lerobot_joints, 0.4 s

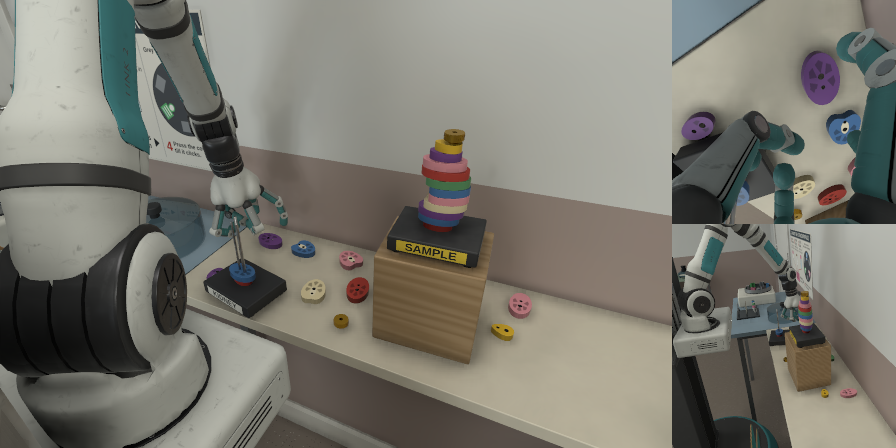R joints -29 25 117 -11 32 121, 504 221 65, 15 -3 -99, 12 -99 5, 62, tips 0 15 127, 72 -23 147, 44 61 147, -16 22 108, -26 -9 109. Torso joints 637. Camera -78 -296 523, 76 40 -51, 45 -89 -3
{"j1.pos": -29.3, "j2.pos": 24.9, "j3.pos": 116.9, "j4.pos": -10.9, "j5.pos": 31.9, "j6.pos": 121.4, "grip.pos": 39, "thumb_x.pos": 0.0, "thumb_y.pos": 15.3, "thumb_z.pos": 126.7, "index_x.pos": 72.3, "index_y.pos": -23.4, "index_z.pos": 146.8, "middle_x.pos": 44.2, "middle_y.pos": 60.9, "middle_z.pos": 146.6, "ring_x.pos": -15.7, "ring_y.pos": 21.8, "ring_z.pos": 108.0, "little_x.pos": -26.0, "little_y.pos": -8.7, "little_z.pos": 108.8, "t1.pos": 637.3}

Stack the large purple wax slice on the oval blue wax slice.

{"j1.pos": -29.1, "j2.pos": 26.6, "j3.pos": 116.8, "j4.pos": -11.0, "j5.pos": 30.3, "j6.pos": 122.4, "grip.pos": 40, "thumb_x.pos": 0.0, "thumb_y.pos": 15.3, "thumb_z.pos": 126.7, "index_x.pos": 72.3, "index_y.pos": -23.8, "index_z.pos": 146.5, "middle_x.pos": 44.4, "middle_y.pos": 61.2, "middle_z.pos": 146.6, "ring_x.pos": -15.7, "ring_y.pos": 21.9, "ring_z.pos": 107.9, "little_x.pos": -26.1, "little_y.pos": -8.7, "little_z.pos": 108.7, "t1.pos": 637.3}
